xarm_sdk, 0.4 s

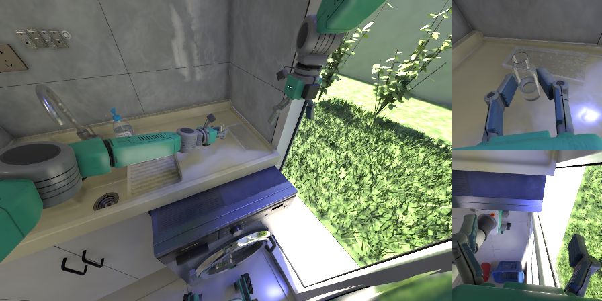R 480 -326 1162, 0 0 -100, 0 -100 0, 116. L 696 -149 1007, 59 -73 -34, -78 -63 0, 31. Base. Camera 126 -22 1419, 71 -18 -68, -25 -97 0
right.set_servo_cartesian([480.5, -326.0, 1161.5, -179.9, 0.1, 0.0])
right.set_gripper_position(850)
left.set_servo_cartesian([696.1, -148.6, 1007.2, 179.8, -70.2, -51.0])
left.set_gripper_position(224)
base.move(0.0, 0.0, 0.0)

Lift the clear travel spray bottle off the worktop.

right.set_servo_cartesian([480.4, -326.1, 1161.6, -180.0, 0.1, 0.0])
left.set_servo_cartesian([684.4, -148.9, 1032.0, 179.6, -70.1, -51.1])
left.set_gripper_position(0)
